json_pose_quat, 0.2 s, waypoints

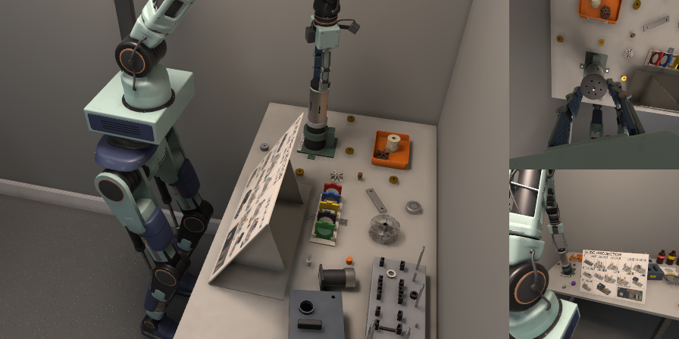R 475 237 258, 0 1 -100, 46 -89 -1, 57. Base. Camera 697 -1123 1109, -22 71 -66, 95 30 0
{"arm": {"position": [0.475, 0.237, 0.258], "rotation": [0.006, -0.971, -0.239, -0.002], "gripper": 0.057}, "base": [0.000, 0.000, 0.000]}

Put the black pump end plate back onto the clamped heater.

{"arm": {"position": [0.475, 0.237, 0.255], "rotation": [0.004, -0.971, -0.239, -0.003], "gripper": 0.048}}
